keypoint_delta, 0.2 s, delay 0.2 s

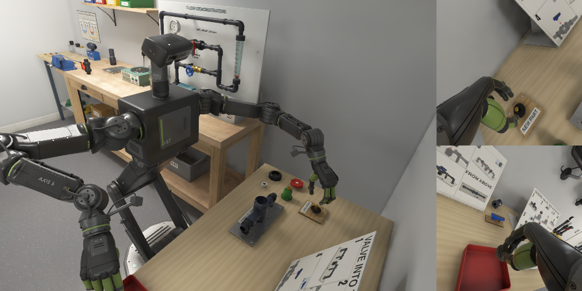R -206 601 323, 12 96 -26, 41 -29 -86, 4, tips 15 37 124, 24 57 125, 6 55 125, -10 43 56, -22 42 51. L 409 627 707, 0 100 0, -48 0 88, 40, tips 15 -20 124, 24 -75 126, 6 -74 125, -10 -40 66, -21 -39 59. Base. Camera 713, 3 51 86, 100 -5 0

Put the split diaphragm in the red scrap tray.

R501524506501499497498502505t499507498i499497499m500496498r500500500l501500501 L500500500502500496498500504t500500500i500500500m500500500r500500500l500500500 B500500500
